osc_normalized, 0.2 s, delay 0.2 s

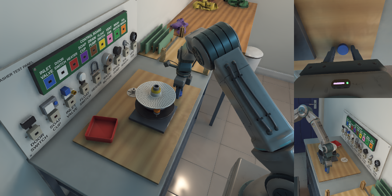R 509 -374 862, 0 -1 -100, 11 -99 1, 51. Base. Camera 275 358 1527, 36 -63 -69, -85 -53 4

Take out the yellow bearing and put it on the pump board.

[0.001, 0.005, 0.097, 0.000, 0.000, 0.000, 0.07, 0.000, 0.000, 0.000]
